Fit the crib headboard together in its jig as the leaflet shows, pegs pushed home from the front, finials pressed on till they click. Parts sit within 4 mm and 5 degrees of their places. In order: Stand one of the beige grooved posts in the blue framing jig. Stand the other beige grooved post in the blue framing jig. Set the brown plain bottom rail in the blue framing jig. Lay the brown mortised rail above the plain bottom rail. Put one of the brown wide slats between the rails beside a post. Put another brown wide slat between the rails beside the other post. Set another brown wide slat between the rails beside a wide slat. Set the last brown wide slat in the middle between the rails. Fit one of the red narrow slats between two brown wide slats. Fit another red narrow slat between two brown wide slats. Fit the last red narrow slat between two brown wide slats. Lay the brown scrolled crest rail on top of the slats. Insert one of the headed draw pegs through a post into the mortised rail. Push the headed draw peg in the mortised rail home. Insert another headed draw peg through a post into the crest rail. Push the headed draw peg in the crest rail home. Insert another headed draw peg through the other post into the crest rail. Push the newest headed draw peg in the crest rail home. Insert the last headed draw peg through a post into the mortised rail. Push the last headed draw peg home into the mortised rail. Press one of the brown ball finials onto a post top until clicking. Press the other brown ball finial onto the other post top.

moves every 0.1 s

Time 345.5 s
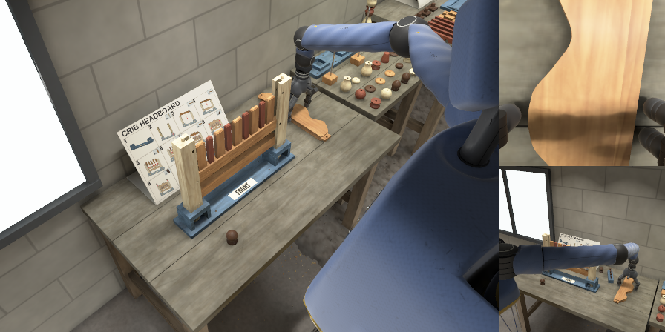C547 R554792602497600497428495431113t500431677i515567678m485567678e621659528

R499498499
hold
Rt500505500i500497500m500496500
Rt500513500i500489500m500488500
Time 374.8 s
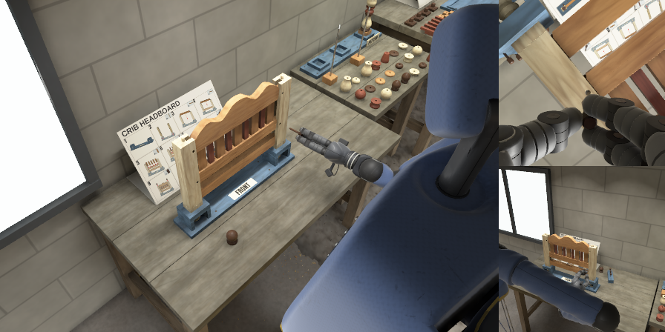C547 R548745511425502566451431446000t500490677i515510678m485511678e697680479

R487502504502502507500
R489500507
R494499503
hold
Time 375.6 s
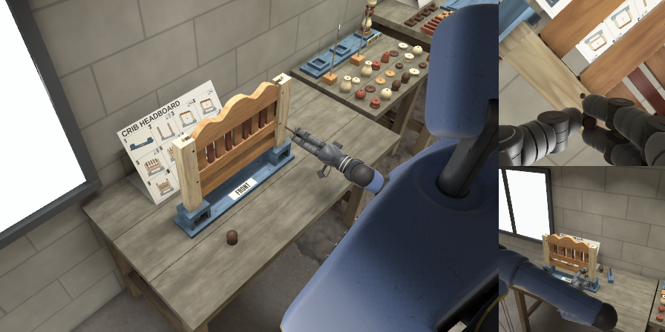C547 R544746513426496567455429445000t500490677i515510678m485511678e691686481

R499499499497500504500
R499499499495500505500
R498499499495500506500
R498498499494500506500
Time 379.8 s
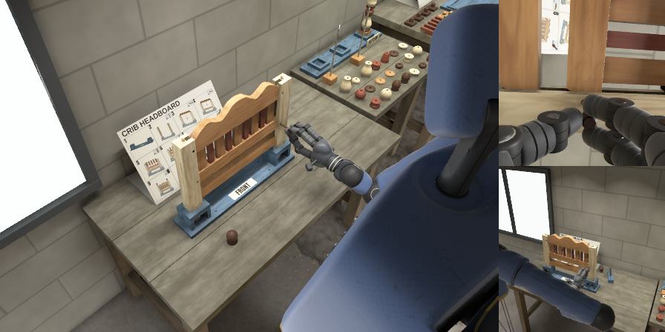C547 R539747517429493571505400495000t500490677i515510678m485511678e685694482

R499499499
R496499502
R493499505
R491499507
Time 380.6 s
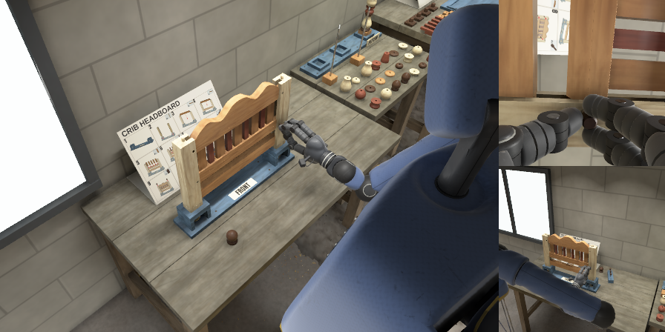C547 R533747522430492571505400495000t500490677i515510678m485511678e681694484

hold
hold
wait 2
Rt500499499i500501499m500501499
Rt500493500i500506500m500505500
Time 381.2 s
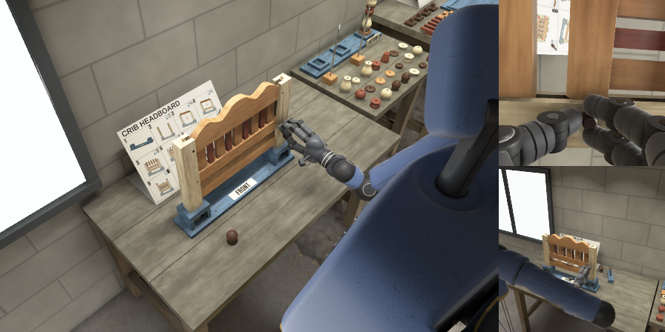C547 R533747522429493570505400495000t500489676i515511678m485512678e681694484

R500499498t500489500i500510500m500509500
Ri500510500
Ri500507500m500506500
Ri500503500m500502500
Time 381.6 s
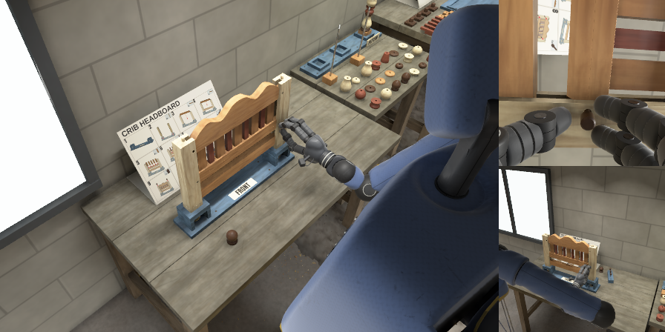C547 R533747522429493570505400495020t500479677i515521678m485521678e681694484

hold
R500498498
R506498492i500499500
R511498487
R513494486
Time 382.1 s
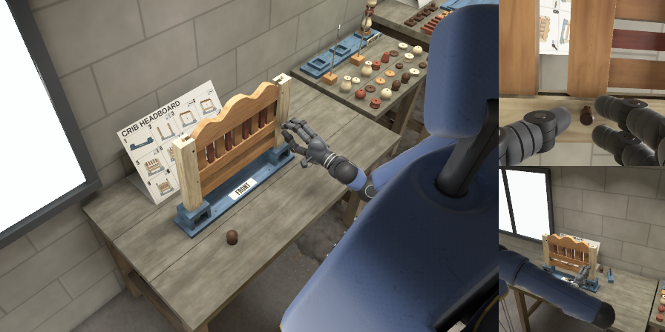C547 R536747520429493571505400495020t500478677i515521678m485521678e683694483

R509489489
R504483494
R499481499
R495485504501500500500e499492504
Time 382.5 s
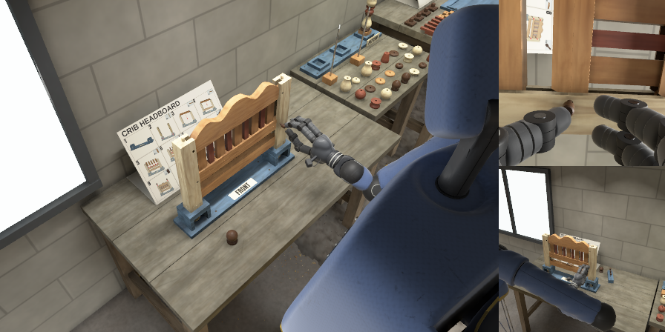C547 R538741518430493571505400495020t500478677i515520678m485521678e687691482

R492492506
R491497507
R493499506
R496499502
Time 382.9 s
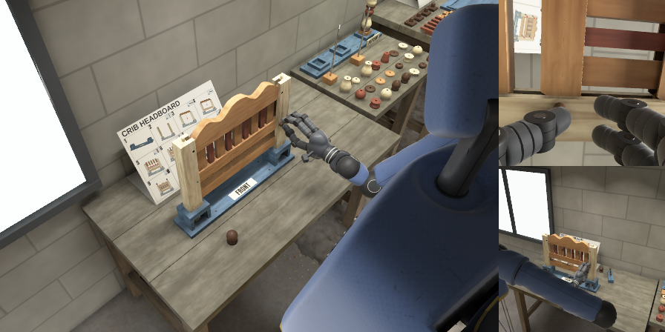C547 R535740521429492570505400494019t500479676i515520678m485521678e684690484

R498498500
hold
Rt500498501
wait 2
R500499499t500497501
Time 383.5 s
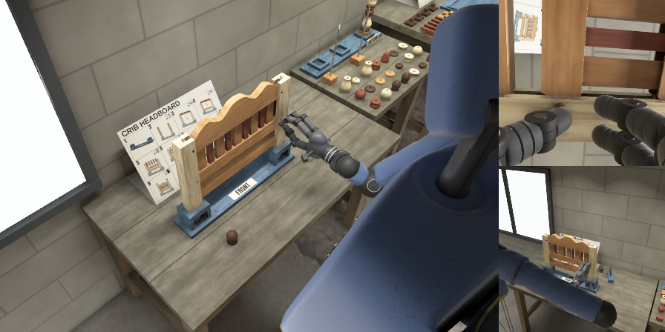C547 R535740521429493570505400495019t500479676i515520678m485521678e684690484

R501499497
R502499496t500497501
R504498494
R508498490t500501500
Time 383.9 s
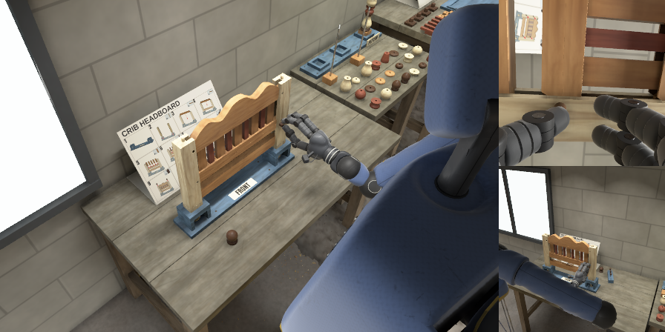C547 R536740520429492570505400494021t500477677i515520678m485521678e685690484

R513498487500500499500
R516498487501499496500
R517497492501498492500
R515496501501496486500
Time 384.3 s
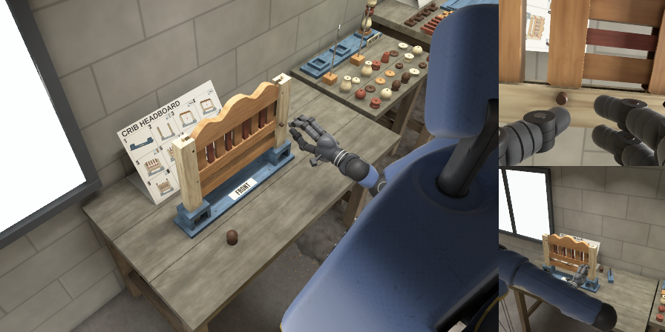C547 R542740515428496570499400494020t500478677i515520678m485521678e692686481

R514494509502494481500
R515493514502493476500
R517493516502492473500
R517492517502491471500
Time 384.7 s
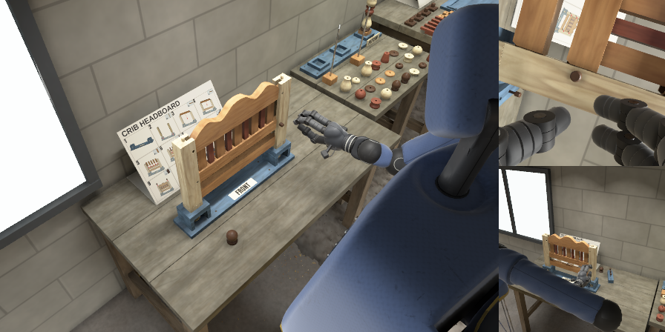C547 R548738521425517564469405489020t500478677i515520678m485521678e705666477

R517492517502491471500
R516491518502492472500
R513489519501493474500
R510485522501493475500
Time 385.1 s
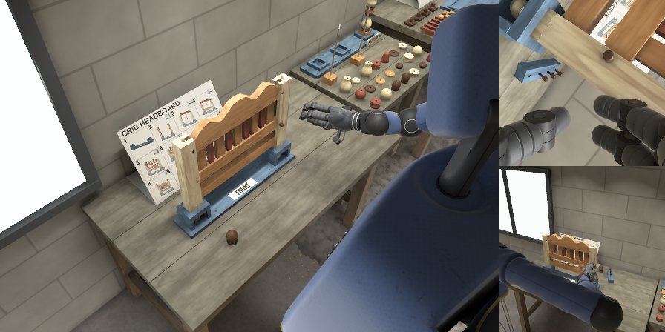C547 R553737527428540558441422480020t500478677i515520678m485521678e715651470

R508480525501493475500
R503471531501494478500
R496462537500495483500e484489518
R487463539499495487500e476490526
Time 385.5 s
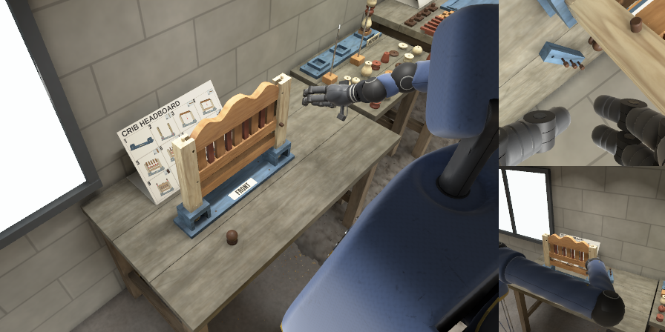C547 R556727541440560553421446472020t500478677i515520678m485521678e713646473

R479470538498493489500e470493531
R472487539497488488500e460500536
R469504538496484485500e453500541
R470524532495481483500
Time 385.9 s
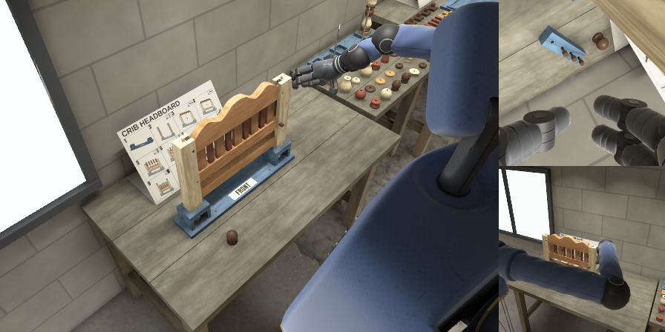C547 R546722557443572541418458460020t500478677i515520678m485521678e697645487

R470530529495479481500
R472535525495479481500
R473536523496479482500
R475537520496480483500e428499533
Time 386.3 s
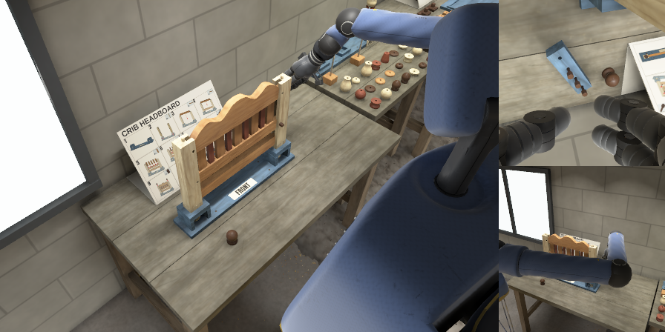C547 R535737568454587519426475438020t500478677i515520678m485521678e670646503

R476537519496481483500
R478535518497482483500
R479533516497483484500e420507520
R480532515497484485500
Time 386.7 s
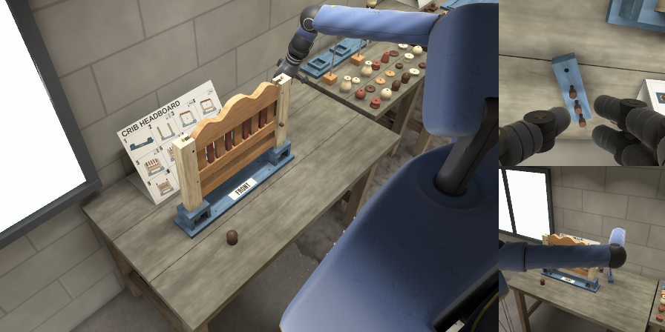C547 R525753576472596504441486420020t500478677i515520678m485521678e639646513

R481531514497485486500
R482528513498486487500
R484525512499487488500
R487522509499489490500
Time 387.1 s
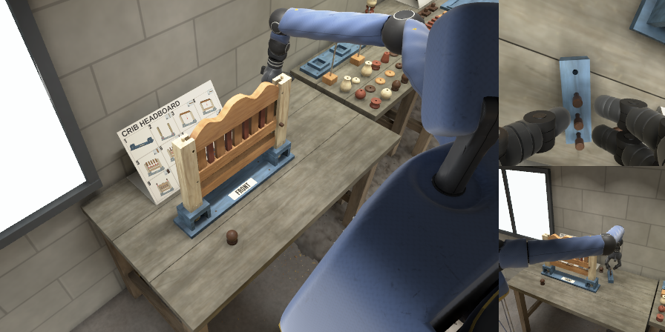C547 R519764581487599496455491411020t500478677i515520678m485521678e606648515

R490517507499492492500
R495509504500495495500
hold
hold
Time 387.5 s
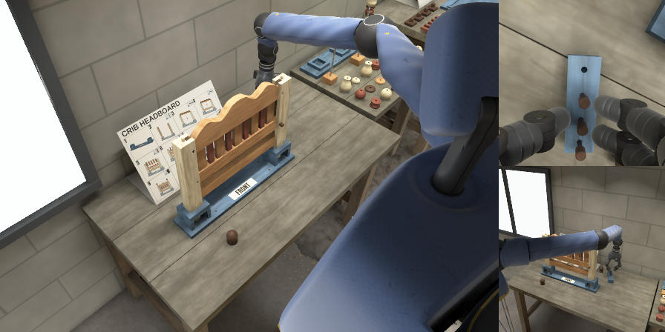C547 R516770584497600493465493407020t500478677i515520678m485521678e591650514

R500498498
hold
hold
hold
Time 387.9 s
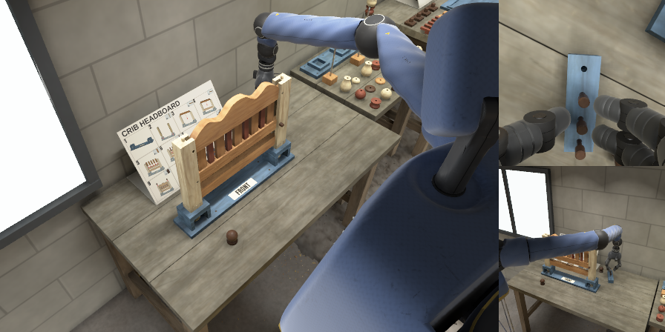C547 R515770584497600494465493407020t500478677i515520678m485521678e591650514

R500499498
R500499498
hold
hold
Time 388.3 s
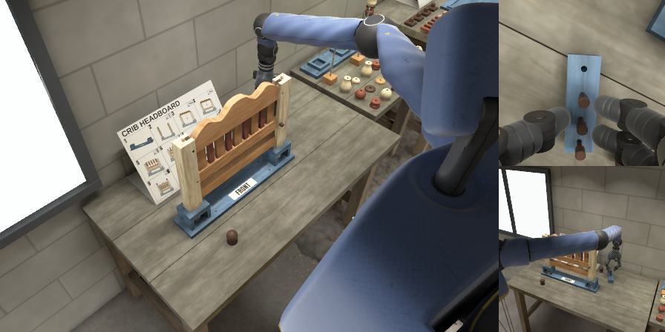C547 R515771584497600494464493407020t500478677i515520678m485521678e591650514

R500507498
R501516498500500499500
R501521498
R500518499501500499500
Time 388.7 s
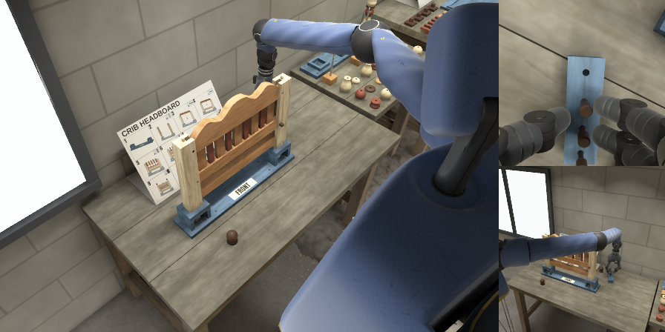C547 R516777584498600494464493407020t500478677i515520678m485521678e588654513

R500515498
R501510498
R501504498
hold
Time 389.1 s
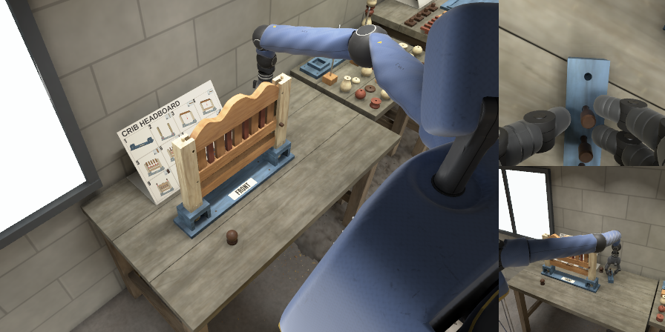C547 R516782583498600494464494407020t500478677i515520678m485521678e587657512

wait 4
R501498498
hold
hold
hold
Rt500506500i500496500m500495500
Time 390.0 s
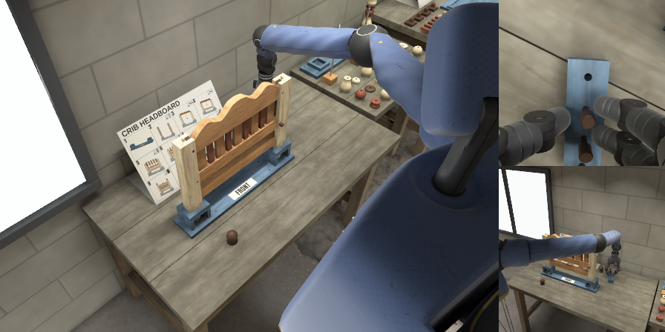C547 R516782583498600494464494407020t500478677i515520678m485521678e587657512

hold
Rt500506500i500495500m500495500
Rt500506500i500495500m500495500
Rt500506500i500495500m500495500
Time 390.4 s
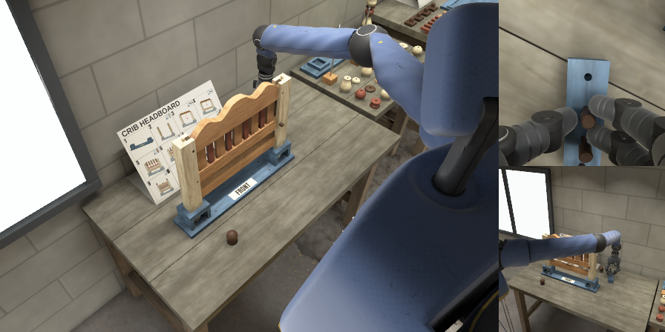C547 R516782583499600494464494407007t500485677i515515678m485515678e587657512

Rt500506500i500495500m500495500
Rt500502500i500495500m500495500
Rt500500499i500495500m500495500
Rt500503498i500499499m500498499
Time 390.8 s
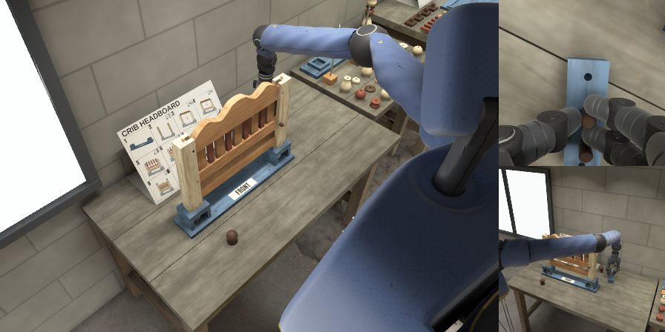C547 R516782583498600494464494407000t500488677i515511679m485511679e587657512

Rt500506498i500498499m500498499
R500494498
R500486498i500498499m500498499
R500479498
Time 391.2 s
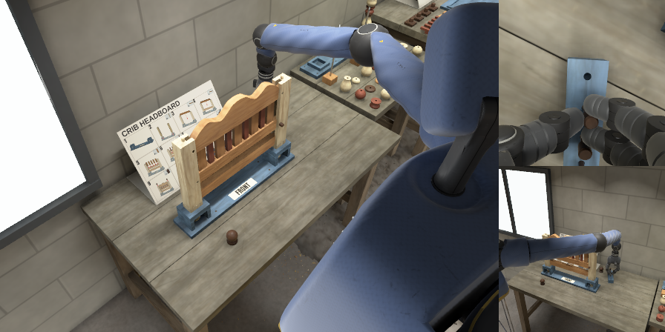C547 R516780583499600494464494407000t500491676i515511678m485511678e588656513

R500476498
R499476498
R500476498
R502476497500501501500
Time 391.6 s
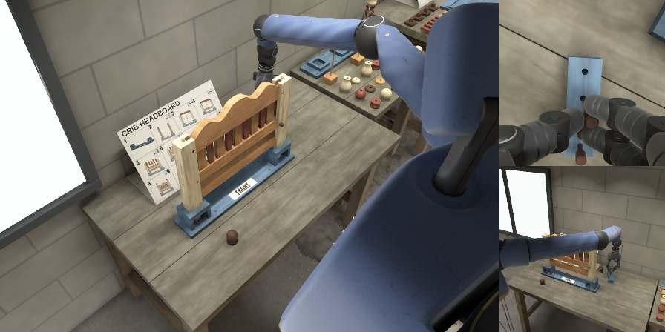C547 R516770583498600495464494407000t500491676i515511678m485511678e591650514

R504474495501502503500e519486503
R509477491502504506500e539487504
R513481486504507509500e559492503
R517485482504509511500e570500499
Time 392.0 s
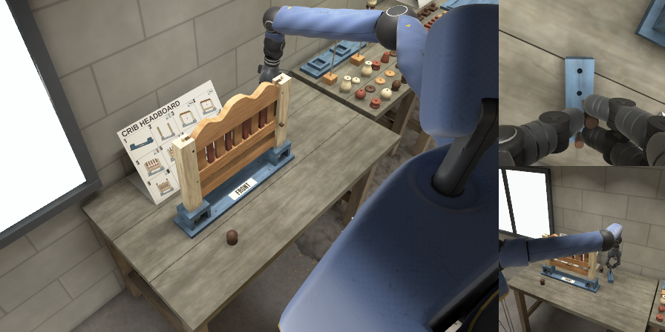C547 R519762581491600498459495409000t500491676i515511678m485511678e609644516

R517485481505509513500e574503495
R518485480506509514500
R519485479506510515500
R520484478506511515500
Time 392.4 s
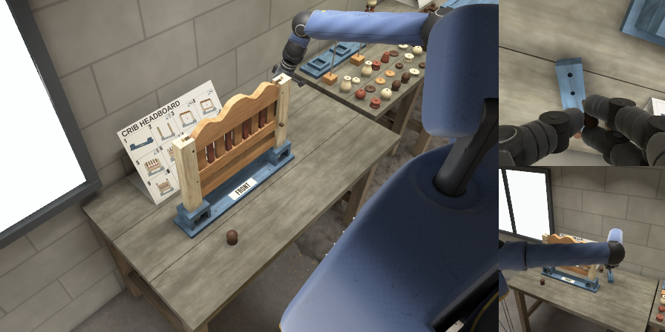C547 R526756573473596509448494415000t500491676i515511678m485511678e641645513

R521483476506512517500
R522482475507512518500
R524481473507513519500
R525480471508513520500
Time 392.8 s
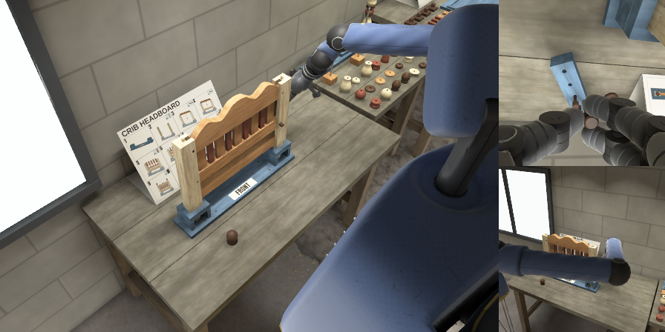C547 R535749564454586524436487424000t500491676i515511678m485511678e672649502

R527478469509514521500e571503457
R529475466510515522500
R530473463509516523500
R531473461508514524500
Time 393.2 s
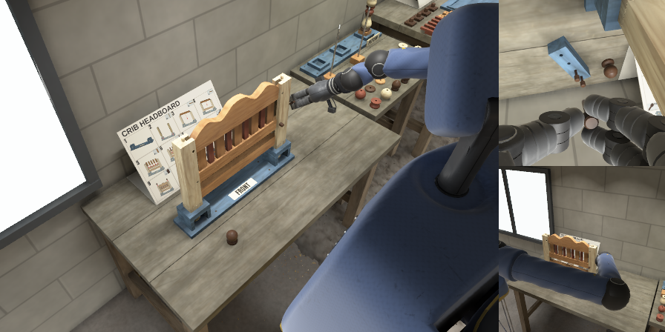C547 R546739551440566545426476437000t500491676i515511678m485511678e700649484

R530470461508512525500
R530467459507510525500
R528465457506507525500
R518467456506506525500
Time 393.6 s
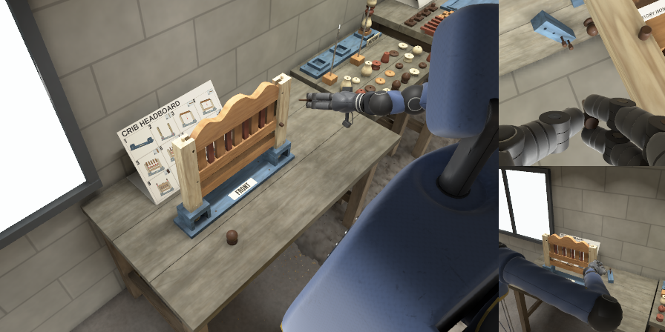C547 R558725535430539559429455446000t500491676i515511678m485511678e719646466

R506470455506505525500
R489477457505504525500
R475484459505503524500
R467490465505503521500e459547539
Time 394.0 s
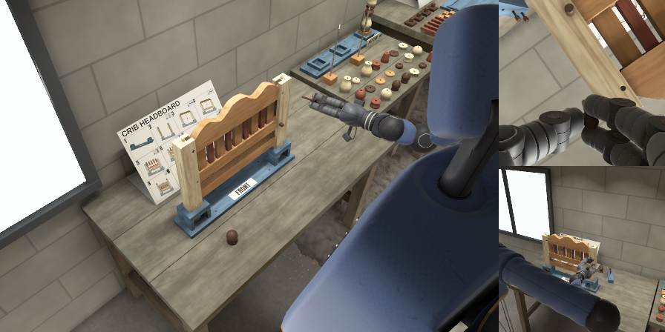C547 R556714518425511565444436447000t500491676i515511678m485511678e717653468

R468493474504503517500
R473495488503502512500
R480498500
R488499504
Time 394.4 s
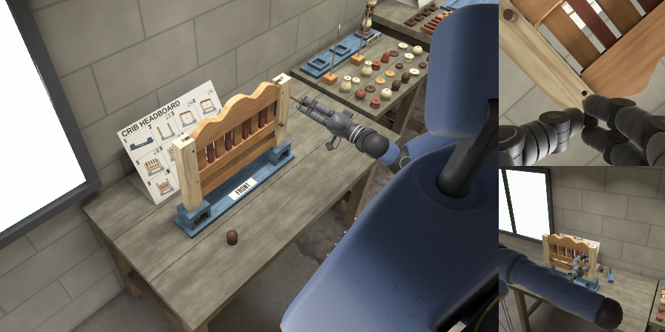C547 R545711512426497567454429446000t500491676i515511678m485511678e703667478

R495499501501500501500
hold
hold
hold
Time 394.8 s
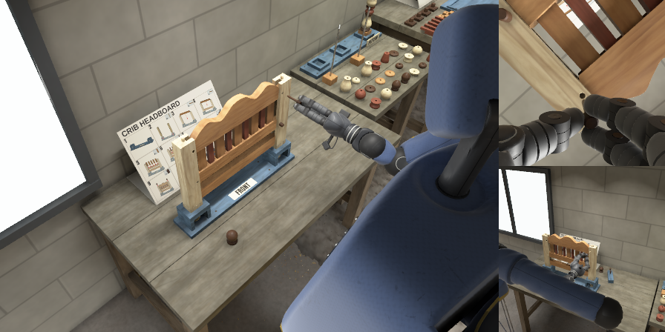C547 R544711513426496567455429446000t500491676i515511678m485511678e702668479

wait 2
R499499499
hold
R500499499
hold
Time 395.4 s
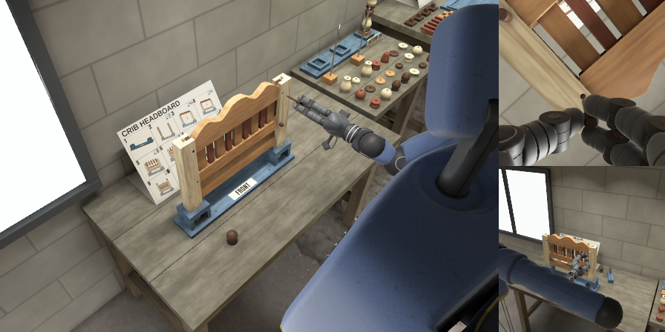C547 R544712513426496567455429446000t500491676i515511678m485511678e702668479

hold
R499499498498500502500
R498499499496500504500
R498499499495500506500
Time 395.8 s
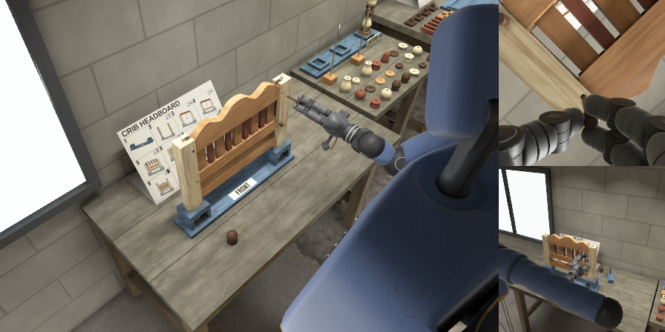C547 R544712513426496567458425449000t500491676i515511678m485511678e701668479

R499499499495500506500
R499499499495500506500
R498498499495500506500
R498499499495500506500
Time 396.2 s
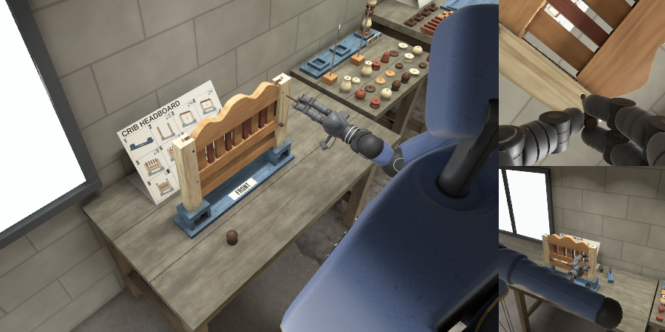C547 R543712513427494568465418455000t500491676i515511678m485511678e701670480

R498499499495500506500
R499499499495500506500
R498499499495500506500
R498499499495500506500
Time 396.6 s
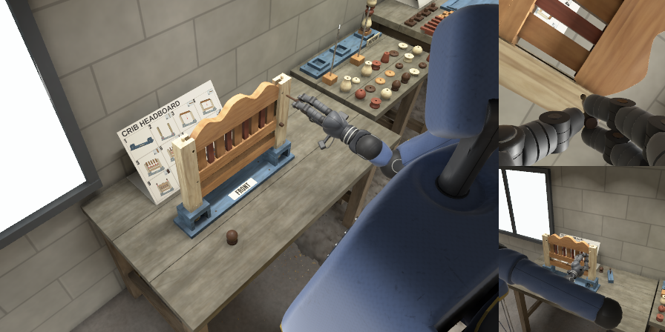C547 R543712514427493568471413460000t500491676i515511678m485511678e700671480

R498499499495500506500e497499503
R499499499495501506500
R499498499495501506500
R498499499495500506500
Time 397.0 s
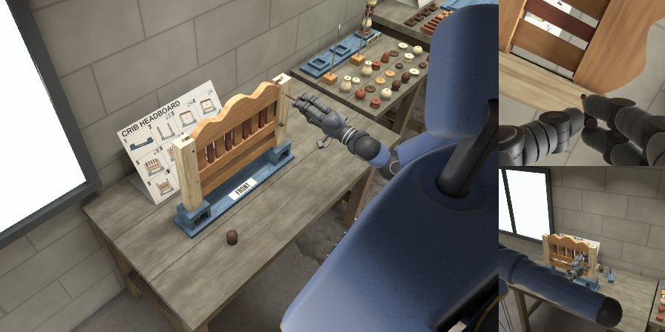C547 R542712514428492569479407469000t500491676i515511678m485511678e698672482

R498499499495500506500
R499499499495500506500
R499499499495500506500
R498499499495500506500
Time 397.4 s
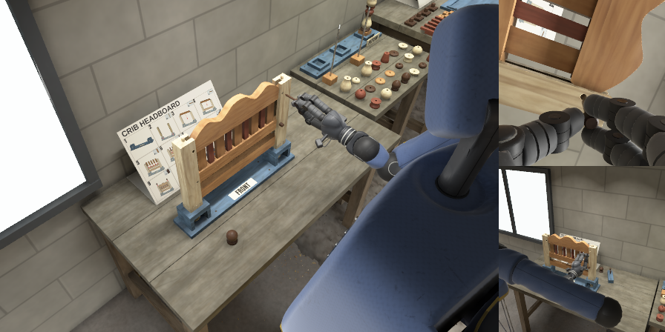C547 R542712514429492570488404476000t500491676i515511678m485511678e697673482

R498499499495500506500
R498499499495500506500
R499499499495500505500
R499499499495500505500
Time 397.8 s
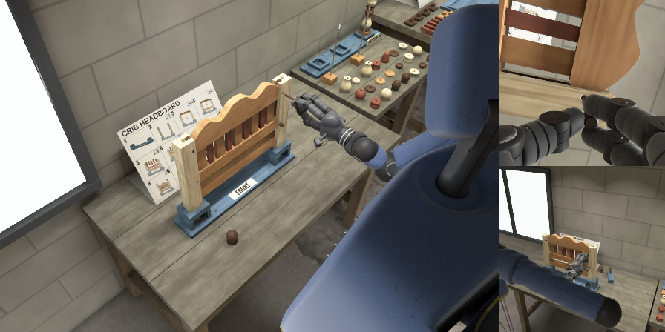C547 R541713515429492570495401483000t500491676i515511678m485511678e696675482

R498498499495500506500
R498499499495500506500
R498499499495500506500
R498499500496500505500
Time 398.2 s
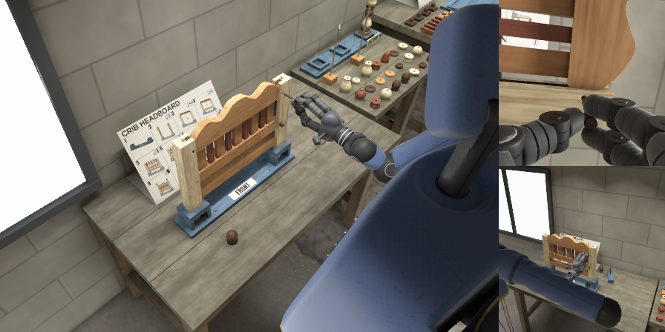C547 R541713515430491571504400491000t500491676i515511678m485511678e695676483

R497499501497500504500
hold
hold
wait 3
R499498499
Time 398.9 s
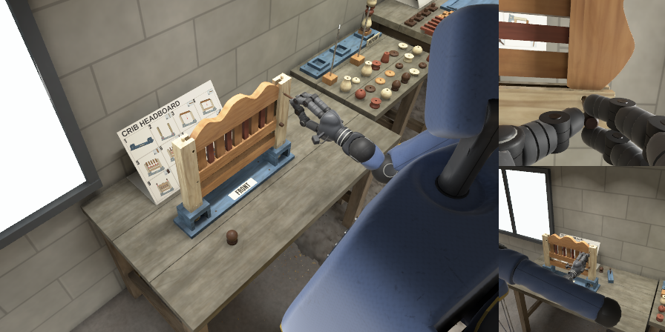C547 R540713515430491571506400493000t500491676i515511678m485511678e694677483

R498498499
R497498499
R496499501
R496499502
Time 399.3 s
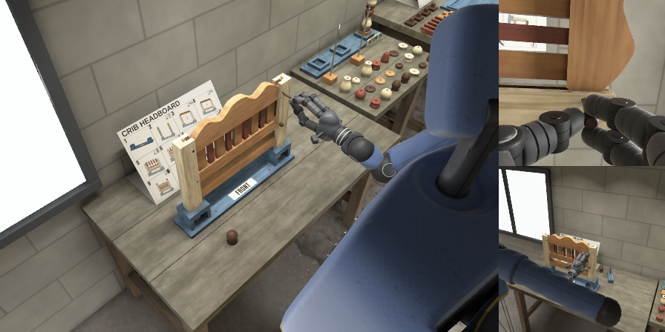C547 R539713516430491571506400493000t500491676i515511678m485511678e693677483

R497498502e496498502
R498498500
hold
R500499499500501500500
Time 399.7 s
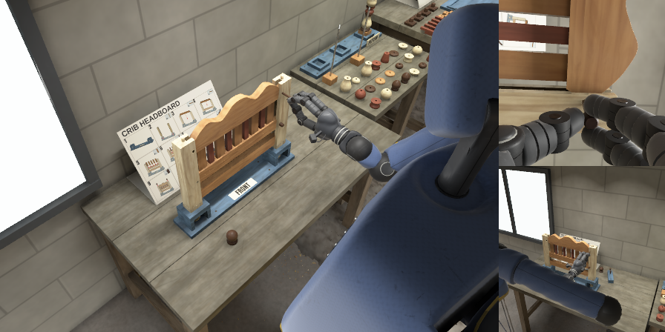C547 R538713517430491571506400493000t500491676i515511678m485511678e692677484

hold
hold
hold
R496499501
